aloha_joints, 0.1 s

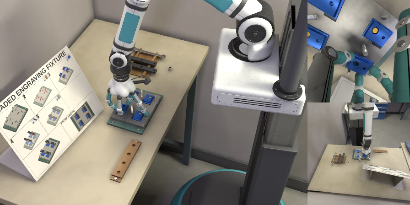R joints -3 50 114 2 16 -54, 506 29 57, 0 1 -100, 56 83 1, 38, tips 0 -27 146, 101 -33 139, 17 24 146, -14 21 146, -95 -31 143. Torso joints 874. Base. Camera 157 1304 1364, 12 -70 -70, -98 -18 1
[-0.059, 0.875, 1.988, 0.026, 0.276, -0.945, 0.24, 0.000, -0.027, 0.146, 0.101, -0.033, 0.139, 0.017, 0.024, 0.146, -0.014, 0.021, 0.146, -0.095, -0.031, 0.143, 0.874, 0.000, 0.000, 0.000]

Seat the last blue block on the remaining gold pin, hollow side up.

[-0.063, 0.876, 1.998, -0.005, 0.256, -0.877, 0.15, 0.000, -0.023, 0.144, 0.101, -0.033, 0.138, 0.013, 0.020, 0.144, -0.012, 0.020, 0.145, -0.095, -0.031, 0.143, 0.874, 0.000, 0.000, 0.000]
